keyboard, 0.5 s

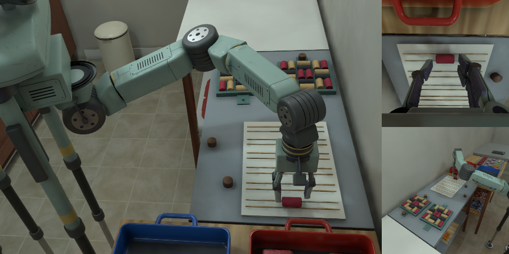R 158 732 569, 0 100 0, -99 0 12, 54. Base. Camera 795, -7 66 74, 99 11 0

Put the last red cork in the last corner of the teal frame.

> d1 f19 w2 e1
